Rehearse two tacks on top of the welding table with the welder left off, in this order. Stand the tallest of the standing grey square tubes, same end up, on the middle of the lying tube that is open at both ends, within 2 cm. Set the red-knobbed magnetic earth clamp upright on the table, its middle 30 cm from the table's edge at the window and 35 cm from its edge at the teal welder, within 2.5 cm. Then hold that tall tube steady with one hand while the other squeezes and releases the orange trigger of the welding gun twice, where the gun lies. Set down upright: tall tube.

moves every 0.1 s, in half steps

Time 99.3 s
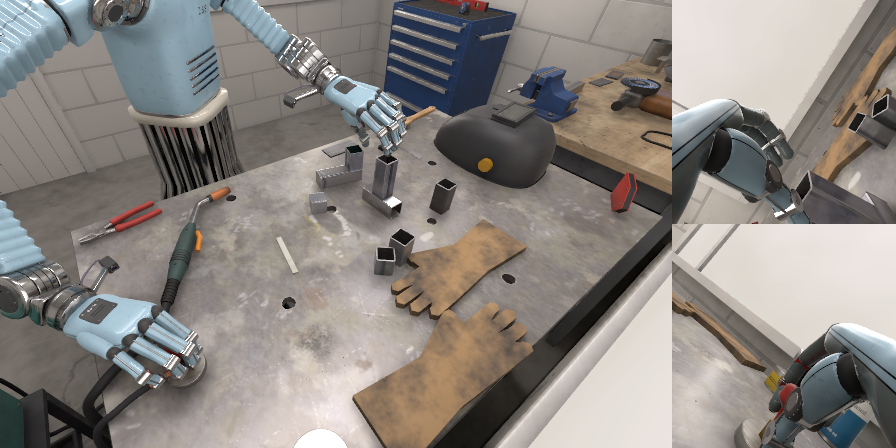C543 R452620305546587484582451471036t516538627i521589624m506591626r489590622l472593606e362550360 L529589409545589497447529580070t516454628i524368628m507368627r489366622l472364606e476577513

R507488487504500512500
R502492490503500505500t501495499i500494496m500496497
Rt501496499i500498498
hold
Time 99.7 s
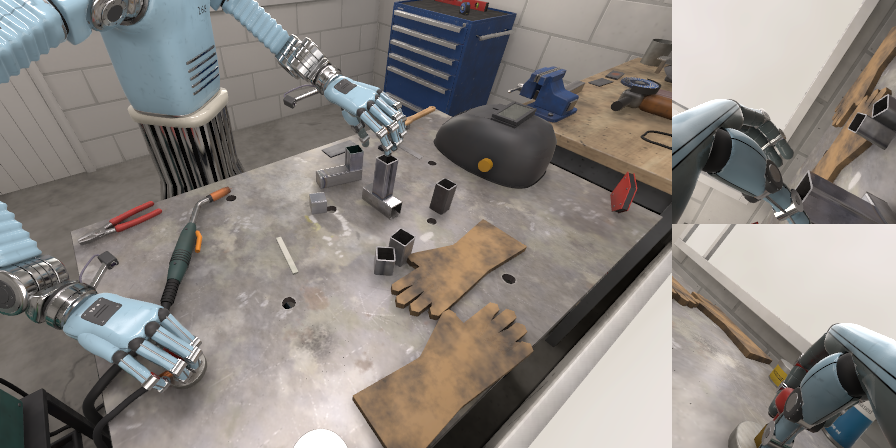C543 R453620304540590486585457470032t517536627i521582621m506587623r489590622l472593606e364546358 L529589409545589497447529580070t516454628i524368628m507368627r489366622l472364606e476577513

Rt500498500
Rt499506501i501496496m500492494
R496494497t499511501i501495496m500490494
Rt498510501
